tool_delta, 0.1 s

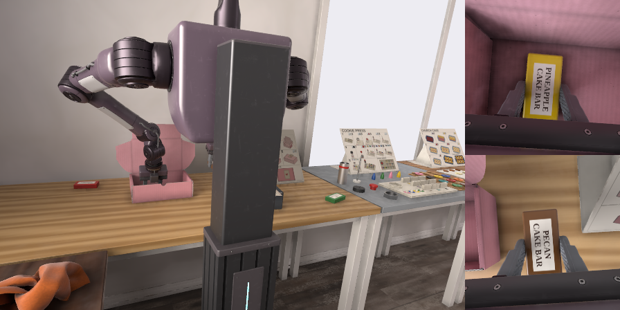R -57 327 1174, -15 92 36, 92 0 39, 47. L -327 439 1108, -15 92 36, 92 0 38, 47. Base. Camera 1261, 1 23 97, 100 -6 0

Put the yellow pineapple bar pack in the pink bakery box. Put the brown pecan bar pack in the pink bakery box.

R500500500500500500496 L499500500500500500515 B500500500
